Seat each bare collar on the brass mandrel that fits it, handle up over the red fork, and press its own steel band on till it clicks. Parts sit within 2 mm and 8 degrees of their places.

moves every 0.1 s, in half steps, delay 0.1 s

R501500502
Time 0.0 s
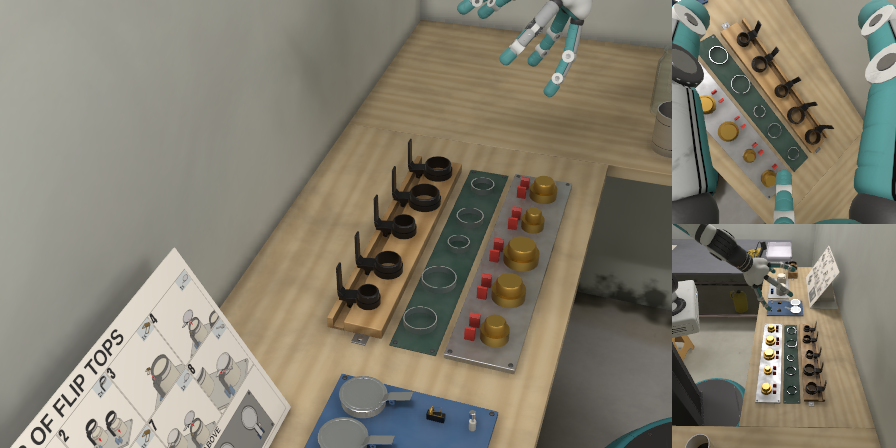C537 R556660562432573493519526595158t500410647i585472647m553573647r447573647l415472647e676568519

R498502505504496498500t500504500i496501500m498497500r502497500l504501500
R493504513510490497500t500507500i493502500m496494500r504494500l507502500
R486508521518484495500t500510500i491503500m494492500r506492500l509503500
R482514526523480492500t500510500i490503500m494491500r506491500l510503500
R479516529524476490500t500509500i490503500m494491500r506491500l510504500
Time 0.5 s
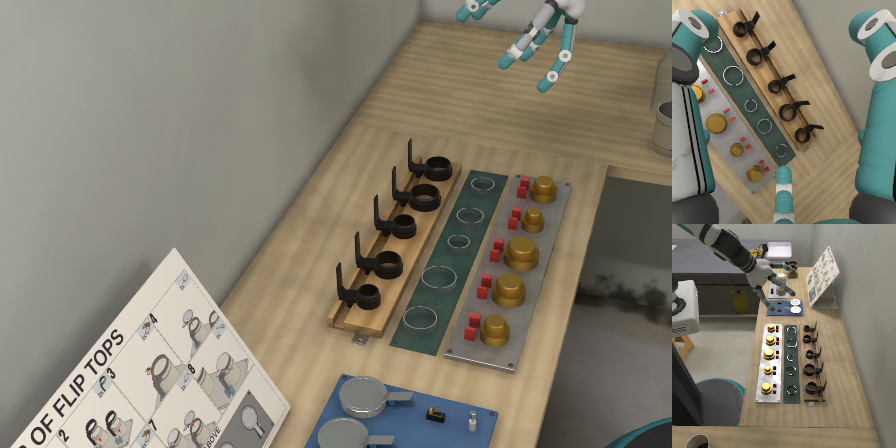C537 R554662565435576495511516598147t500419647i577475647m548566647r452566647l423475647e673567521

R479516529524476490500t500506500i490504500m494491500r506491500l510504500
R479518529525476491500t500505500i490504500m493491500r507491500l510504500
R479518529525474491500t500505500i490504500m493491500r507491500l510503500
R478520532522474490500t500507500i490503500m493491500r507491500l511503500
R477522533522474490500t500508500i489503500m493491500r507491500l511503500
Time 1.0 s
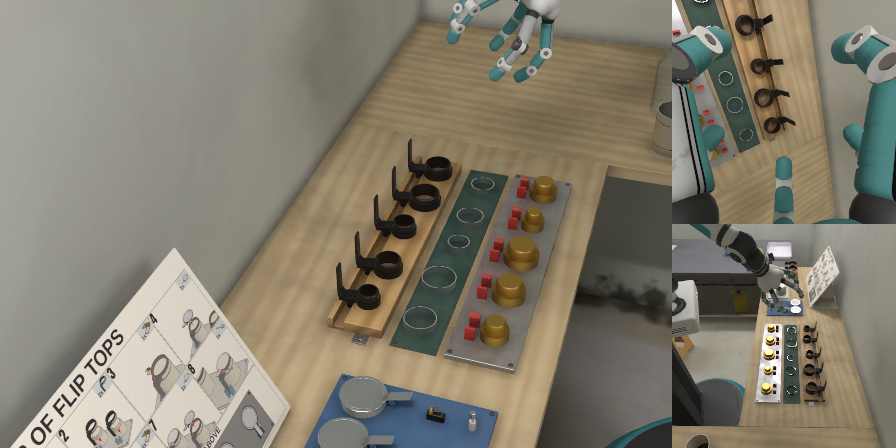C537 R548667572443582498488494599118t500429647i562480647m538552647r462552647l438480647e662566528

R477524533522474490500t500508500i489503500m493491500r507491500l511503500
R478524532521474489500t500508500i489503500m493491500r507491500l511504500
R478526532521474489500t500509500i489504500m493491500r507491500l511504500
R477530533521474489500t500509500i489504500m493490500r507490500l511504500
R475532534518472488500t500509500i490503500m497495500r503495500l505502500
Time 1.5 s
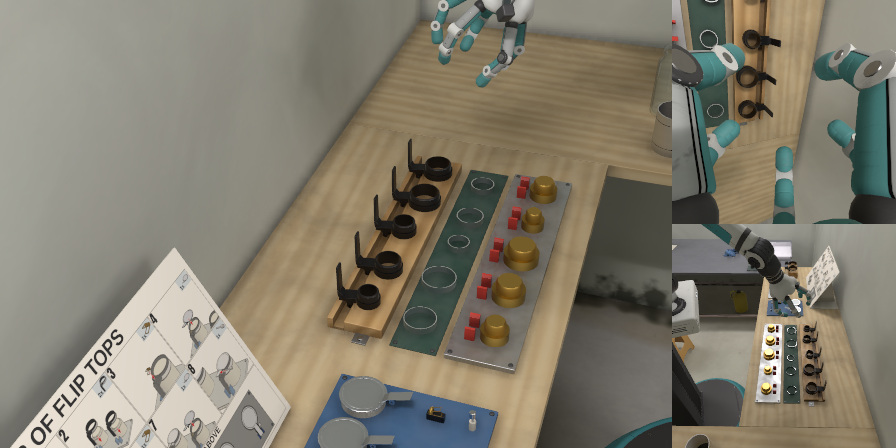C537 R542674581452588502462477590088t500442647i547485647m528539647r472539647l453485647e649568535

R475536534518472488500t500510500i495502500m497495500r503495500l505502500
R475540534518472488500t500510500i496501500l504501500
R477542533518472486500m499499499r501499499l502500499
R477546533515472485500t500510497i485505495m490487495r509487495l516505495
R477552533515472485500t500502500i499500500m499499500r501499500l501500500
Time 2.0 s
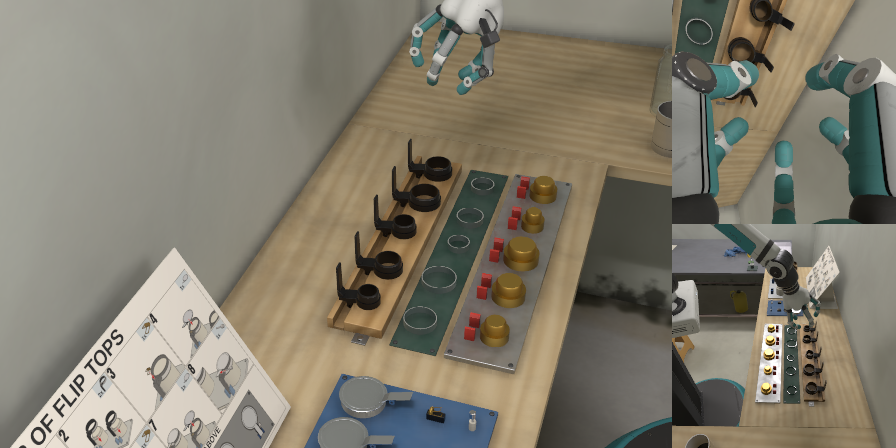C537 R535685590462592505437470572069t500456647i539487647m524533647r476533647l460487647e635572543

R477560533514472484500t500502499i499501499m499499500r501499500l502501500
R477568533511472483500t500500501i507498502m504505502r496505502l494498502
R480578531510472481500r498503501
R484586529507474478500
R488594524502476478500
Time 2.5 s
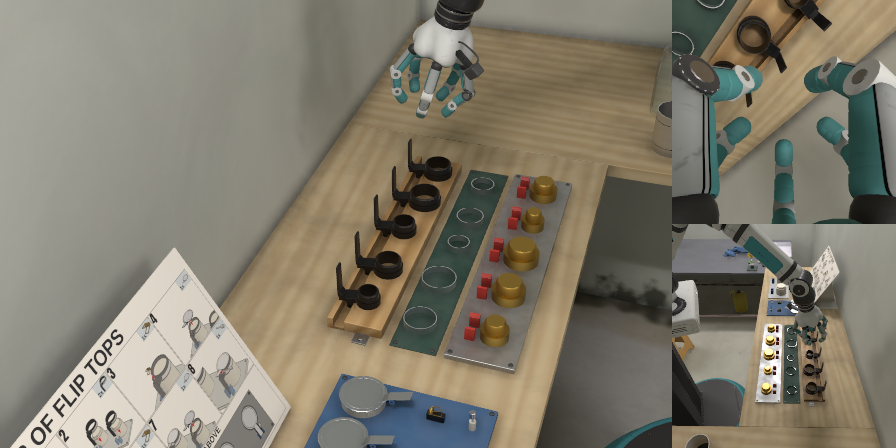C537 R528704599477597507416477549064t500459646i538488647m523532646r477532647l462488646e617583553

R492600520500480479500
R500598513499486480500
R506594506496490480500
R509578500493494483500
R509556495494498489500
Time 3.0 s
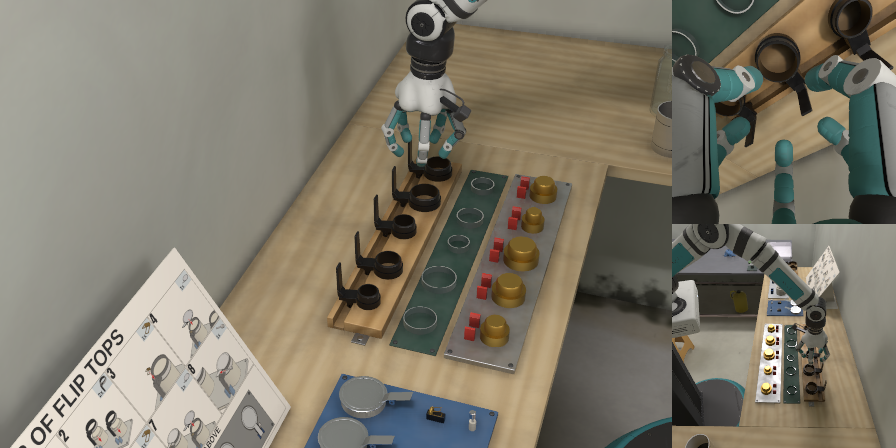C537 R528731603496600502407496536065t500459646i538488647m523532647r476532647l462488647e601602562

R507530496497500495500
hold
hold
hold
hold
hold
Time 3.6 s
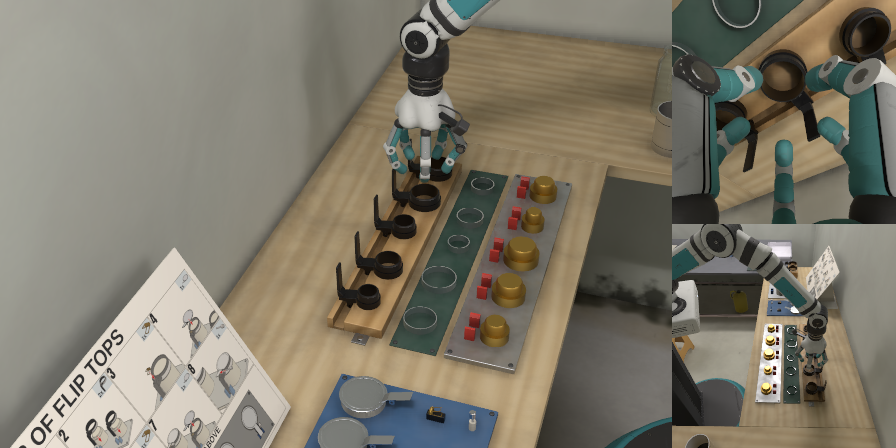C537 R529737602500600500407500536065t500459646i538488647m523532647r476532647l462488647e597608564

R502496499
hold
hold
R504502498
R506520499
R506540499
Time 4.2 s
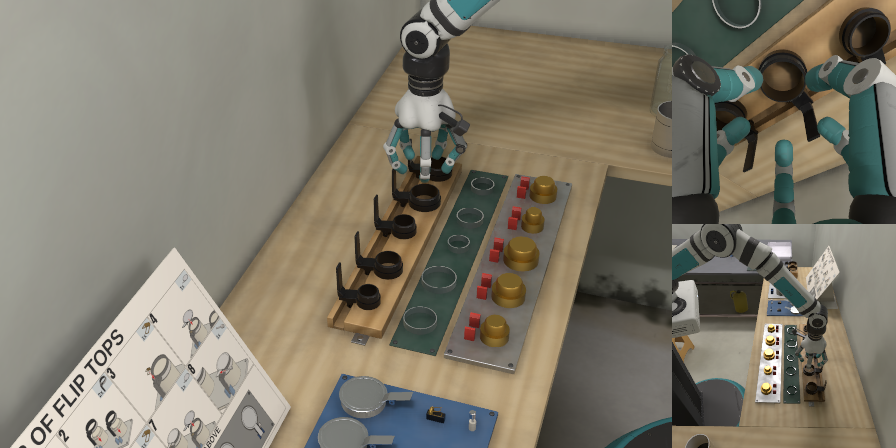C537 R529737602500600500407500536065t500459646i538488647m523532647r476532647l462488647e597608564

R504556500
R504560498
R502550499
R502534499
R502516499
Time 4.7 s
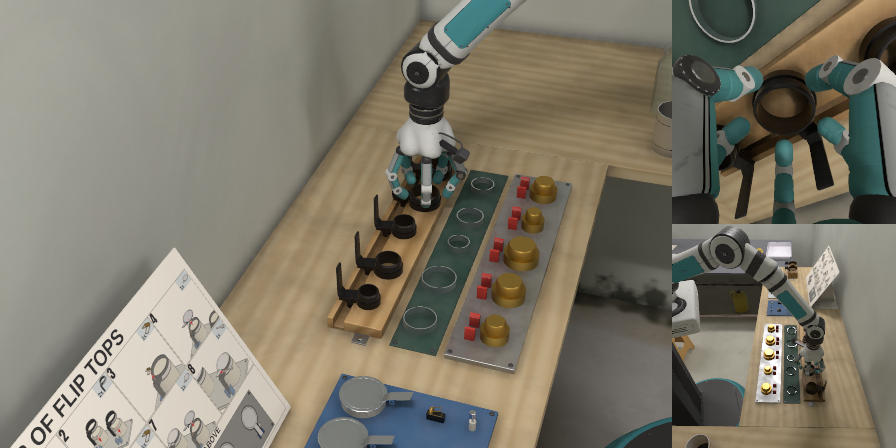C537 R530751602500600500407500536065t500459646i538488647m524532647r476532647l462488647e593616566

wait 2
Rt500501500i498500500m499499500r501498500l502500500
Rt500505500i495501500m497496500r503496500l505501500
hold
Rt500505500i495502500m497496500r503496500l504502500
Rt500505500i495502500m497496500r503496500l504502500
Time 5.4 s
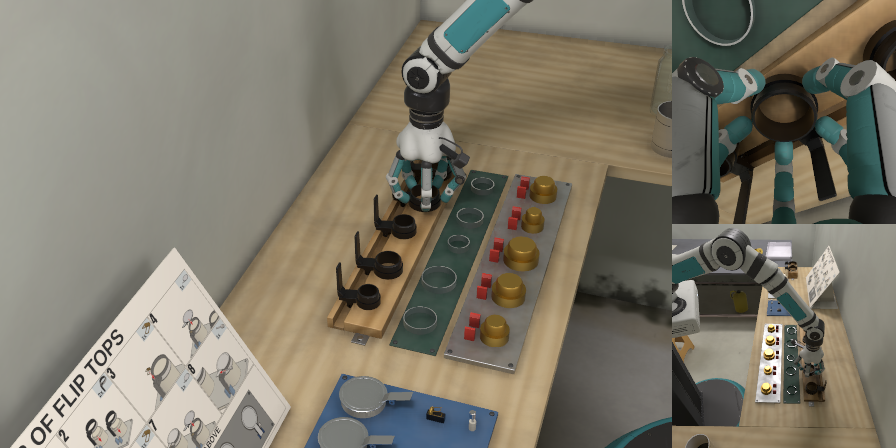C537 R530753602500600500407500536058t500463646i535488647m522530647r478530647l465488647e592617567

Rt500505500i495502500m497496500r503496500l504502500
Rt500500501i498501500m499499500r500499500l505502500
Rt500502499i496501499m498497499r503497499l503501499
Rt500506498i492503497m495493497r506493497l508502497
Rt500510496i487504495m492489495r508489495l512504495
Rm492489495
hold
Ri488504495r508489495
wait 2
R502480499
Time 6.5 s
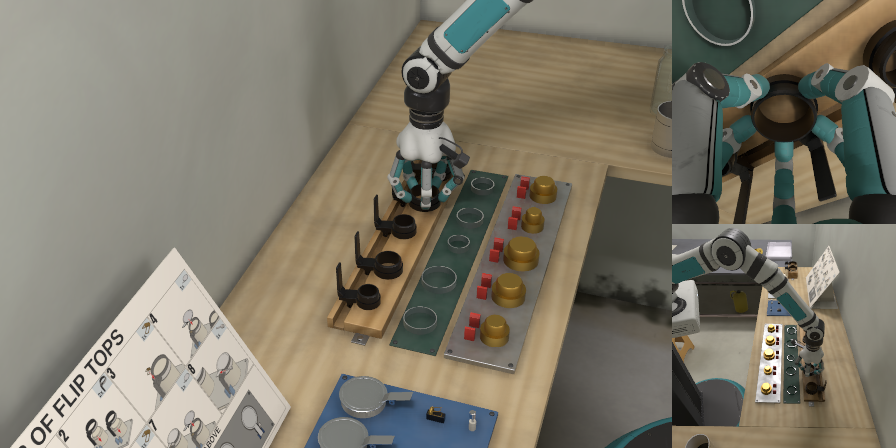C537 R530753602500600500407500536050t500467646i531490647m519527647r481527647l469490646e592617567

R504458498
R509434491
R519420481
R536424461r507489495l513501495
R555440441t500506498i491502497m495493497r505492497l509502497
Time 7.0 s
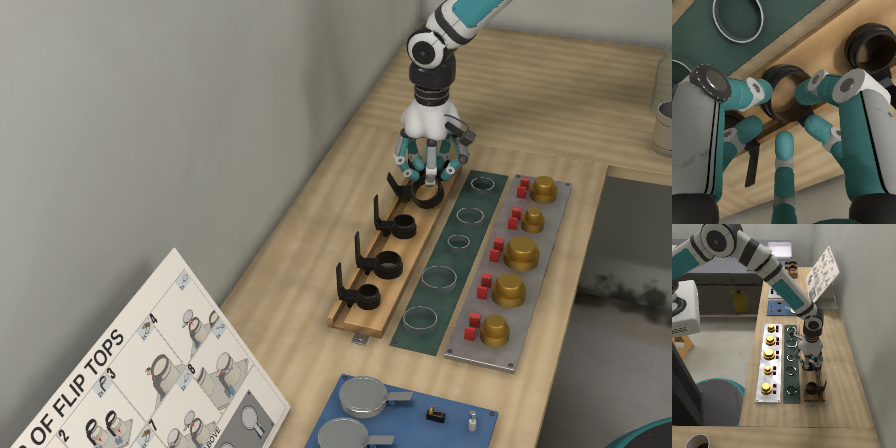C537 R532738599499600500407499536034t500473644i523493643m514519643r486519644l476493644e597608564

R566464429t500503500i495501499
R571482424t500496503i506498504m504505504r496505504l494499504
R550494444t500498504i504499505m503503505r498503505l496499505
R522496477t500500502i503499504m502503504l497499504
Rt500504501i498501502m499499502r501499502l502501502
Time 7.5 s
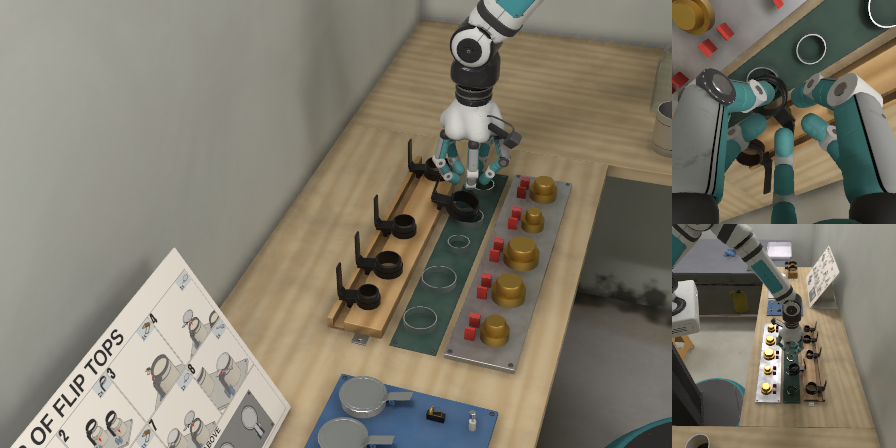C537 R547732583499600500407499536034t500474647i523493646m515520646r486519646l476492646e607591554

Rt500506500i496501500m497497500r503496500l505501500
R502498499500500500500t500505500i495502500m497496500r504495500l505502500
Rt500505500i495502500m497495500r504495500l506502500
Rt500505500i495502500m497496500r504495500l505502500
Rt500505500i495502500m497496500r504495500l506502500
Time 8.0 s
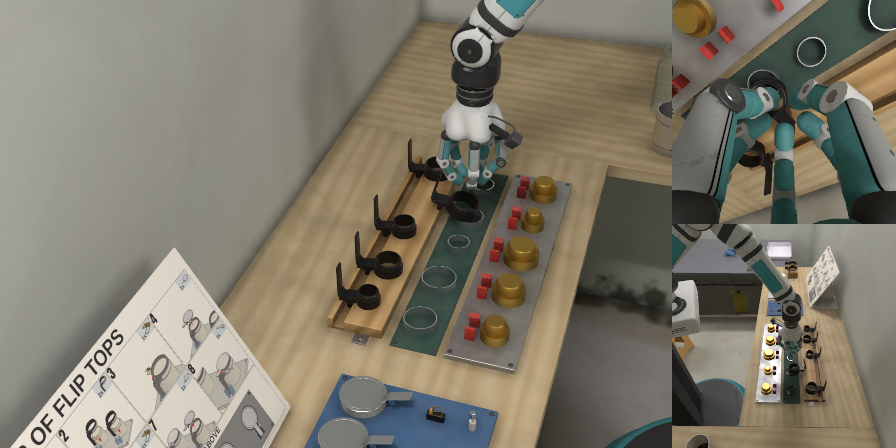C537 R547732583500600500407500536021t500481647i518494647m511515647r490514647l482494647e607591554

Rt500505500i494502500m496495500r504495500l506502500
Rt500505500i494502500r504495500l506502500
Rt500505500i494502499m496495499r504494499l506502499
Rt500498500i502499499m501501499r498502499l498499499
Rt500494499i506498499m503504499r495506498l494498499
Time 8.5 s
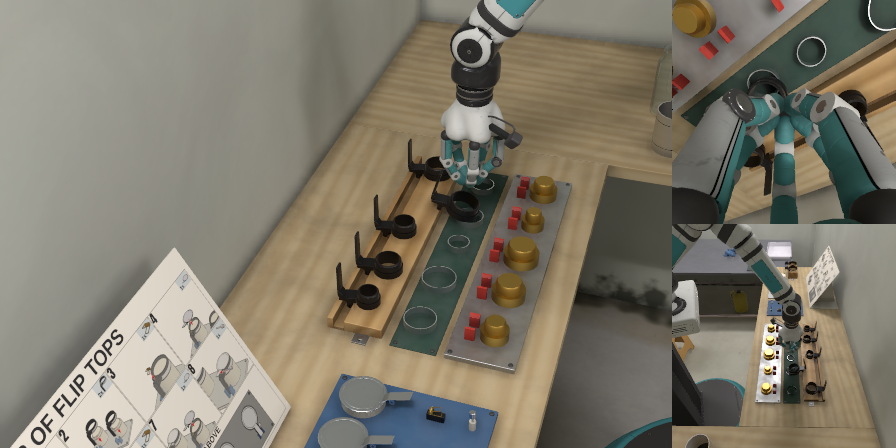C537 R547732583500600500407500536008t500488647i511497647m508510647r494509648l489496648e607591554

Rt500490499i510497499m505507499r493509499l490497499
Rt500489500i512496500m507509500r492511500l489497500
Rt500489500i512496500m507510500r492511500l488496500
Rt500489500i512496500m507510500r492510500l488496500
Rt500489500i512496500m507510500r493510500l488496500
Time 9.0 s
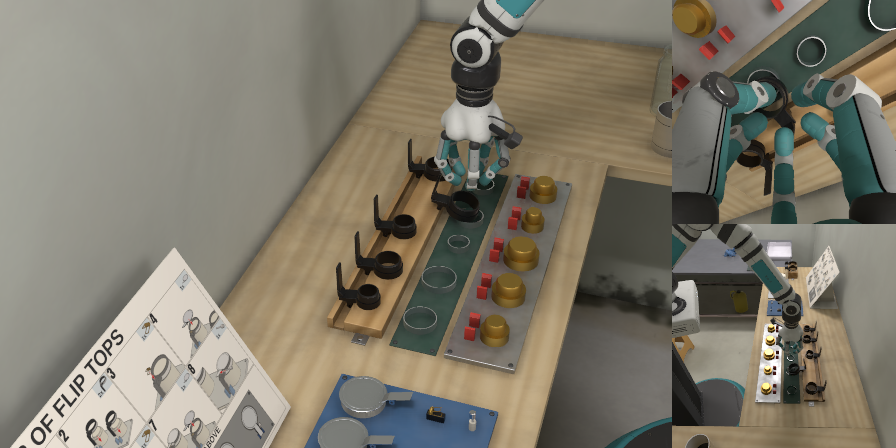C537 R547732583500600500407500536035t500474646i524492646m515520646r485520646l476492646e607591554

Rt500488500i512496500m507510500r493510500l488496500
Rt500489500i511496500m507510500r493510500l489496500
hold
hold
hold
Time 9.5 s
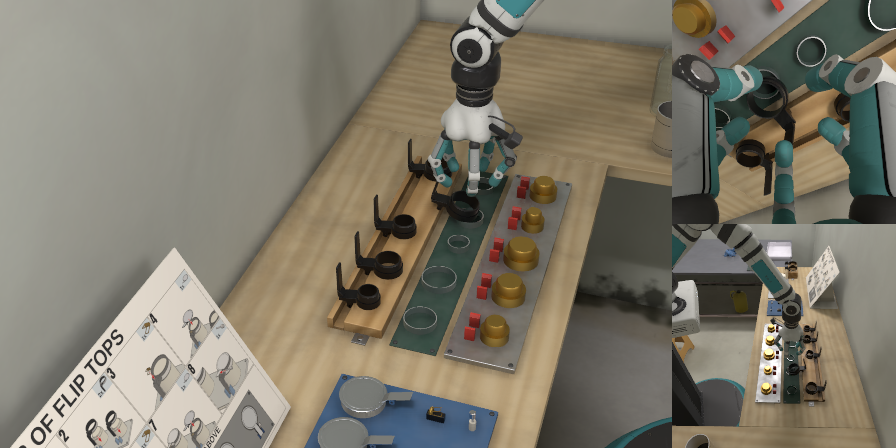C537 R547732583500600500407500536067t500458646i539487646m524533646r476533646l461487646e607591554

Rl499500500
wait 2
R510500515507500512500
R520502530516500526500
R528504535520500530500
R524506532520500528500
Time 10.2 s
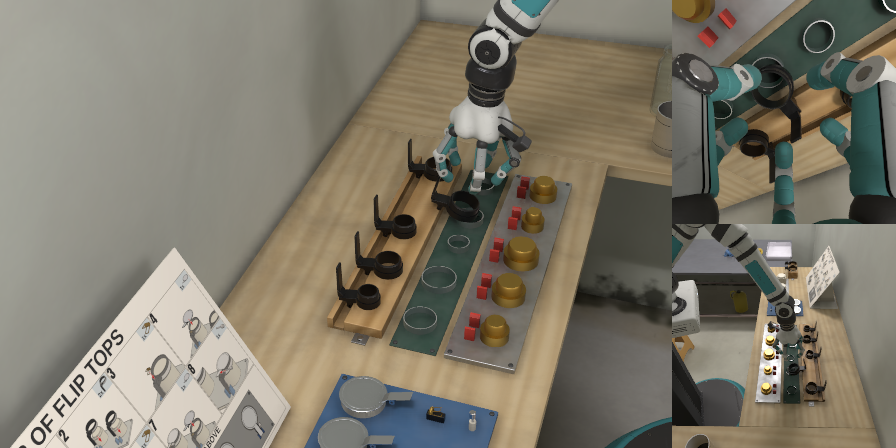C537 R549732587488599507407486535069t500458646i540487646m525534646r475535646l460487646e610589554

R517518523513500520500
R510526510506500511500
R505520504502500504500
R503506501
hold
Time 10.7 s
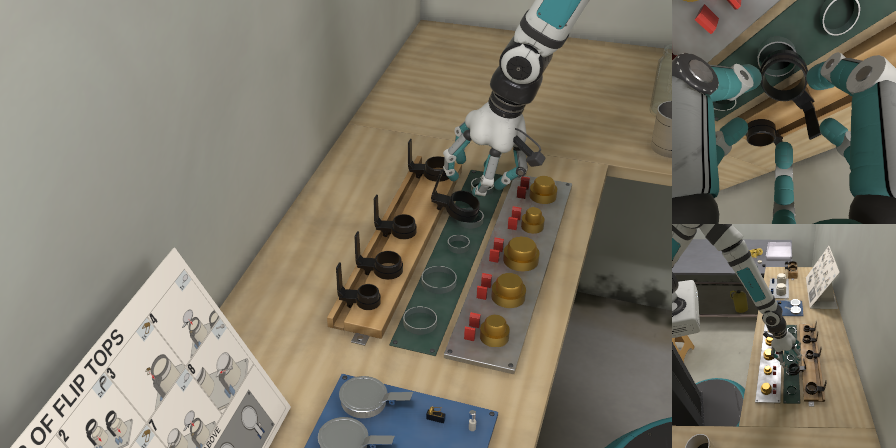C537 R551737592476596515410472533069t500458646i540487646m525534646r475535646l460487646e611588557

hold
R497512504t500501500m500499500r501499500l501501500
R494528506503498501500t500502500i498501500m499498500r501498500l502501500
R490540507t500505499i493502499m496494499r504494499l507502499
R489546506t500501500i499501500m499499500r501499500l501500500
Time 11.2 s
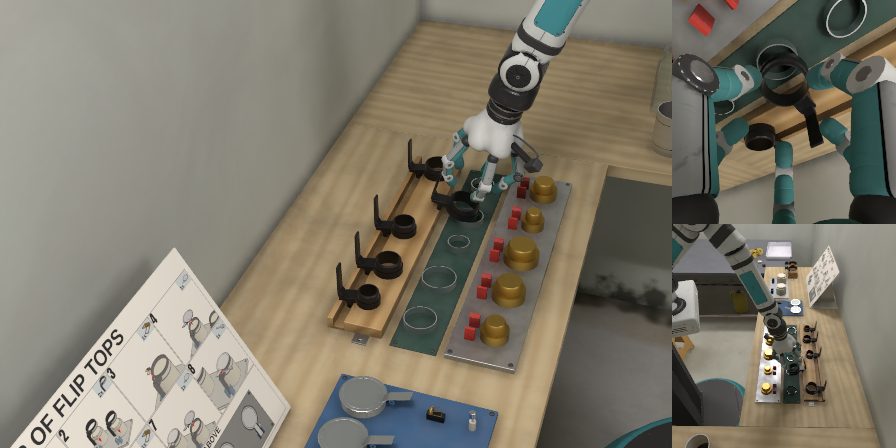C537 R550741592475596516410471532067t500459646i539487646m524533646r476533646l461487646e609591558

R490546507t500503499i497501499m498497499r503497499l504501499
R492542506t500498501i502499501m501502501r499502501l498499501
R494530506
R496522505
Rl499500500
